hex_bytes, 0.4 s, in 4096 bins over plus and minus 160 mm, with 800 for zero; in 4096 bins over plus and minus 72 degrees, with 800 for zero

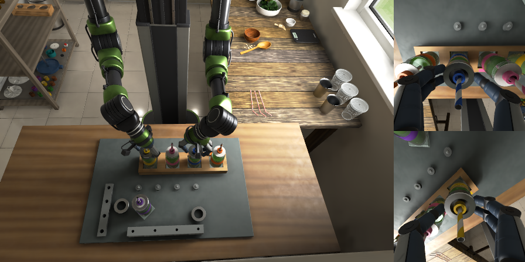R -145 800 374, 3 100 3, -83 1 56, 50, tips 0 -34 145, 12 33 146, -12 33 146. L 43 800 380, 1 100 -1, -100 1 5, 50, tips 0 34 145, 12 -33 146, -12 -34 146. Base. Camera 1808, 5 86 51, 100 -6 0

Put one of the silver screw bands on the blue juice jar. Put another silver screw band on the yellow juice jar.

8097ED80481A80D9A3B9580080080080081F80B8008008008008017FC7F580799AB82800800800800800800800800800800800800
